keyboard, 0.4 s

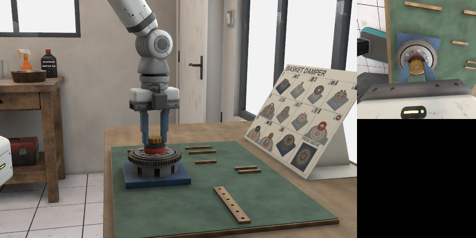R -57 225 846, -1 100 0, 92 1 40, 36. Base. Camera 1155, 0 21 98, 100 0 0

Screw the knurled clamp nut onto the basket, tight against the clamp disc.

> e46 x36
